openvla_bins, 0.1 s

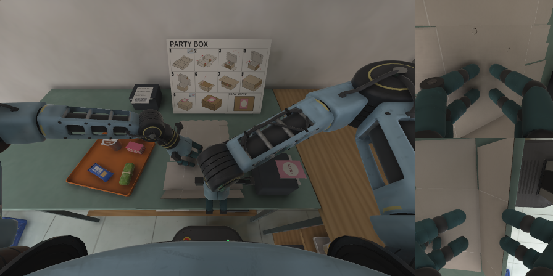R 23 161 465, 0 49 87, 0 87 -49, 36, tips 19 -26 110, 19 27 111, -19 27 111, -19 -26 110. L -44 79 556, 48 51 72, 88 -27 -39, 12, tips 19 15 131, 19 -13 131, -19 -13 131, -19 15 131. Base. Head 0 54. Camera 518, 0 -58 -81

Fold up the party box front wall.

128 121 132 128 128 128 81 128 128 128 128 128 128 128 128 128 128 128 128 128 128 128 128 128 128 65 128 128 128 128 127 128 128 128 128 128 128 128 128 128 128 128 128
